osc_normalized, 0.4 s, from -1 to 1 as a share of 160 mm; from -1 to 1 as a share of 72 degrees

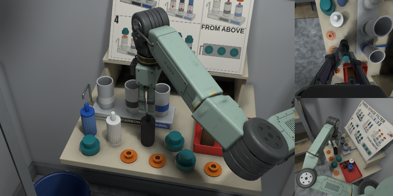R 656 130 161, 0 0 -100, 13 -99 0, 29. Base. Camera 398 799 791, 28 -71 -65, -93 -38 1

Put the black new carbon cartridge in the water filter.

[0.007, -0.005, -0.186, 0.000, 0.000, 0.000, 0.51, 0.000, 0.000, 0.000]
